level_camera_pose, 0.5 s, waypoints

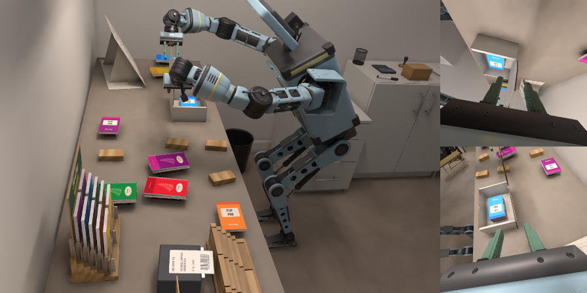R -170 686 1867, 9 71 -70, -99 -1 -14, 44. L -112 691 1497, -12 71 69, -99 0 -17, 45. Base. Camera 882, 6 53 84, 99 -10 0
R457672717509571430401499486044 L472673624488571569401500483045 B500500500

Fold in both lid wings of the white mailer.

R457681708511571430401501485044 L470680631489572569401501483045
